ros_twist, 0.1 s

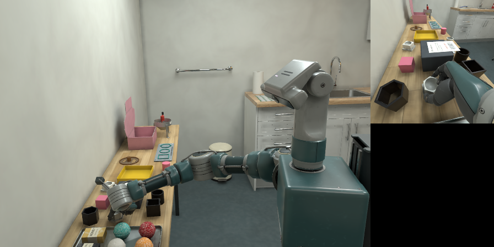R 707 -261 845, 54 -14 -83, -24 -97 1, 29, tips 15 16 124, 15 76 126, 6 44 75, -10 40 66, -21 39 60. Base. Camera 181 714 1501, 22 -94 -27, -98 -22 -4

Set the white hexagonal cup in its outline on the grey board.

twist: {linear: {x: 0.000, y: 0.000, z: 0.000}, angular: {x: 0.00, y: 0.00, z: 0.00}}
gripper: {position: 0.022}
thumb: {thumb_x: 0.000, thumb_y: 0.016, thumb_z: 0.000}
index: {index_x: 0.001, index_y: -0.026, index_z: 0.000}
middle: {middle_x: 0.000, middle_y: 0.000, middle_z: 0.000}
ring: {ring_x: 0.000, ring_y: 0.000, ring_z: 0.000}
little: {little_x: 0.000, little_y: 0.000, little_z: 0.000}
cmd_vel: {linear: {x: 0.000, y: 0.000}, angular: {z: 0.00}}
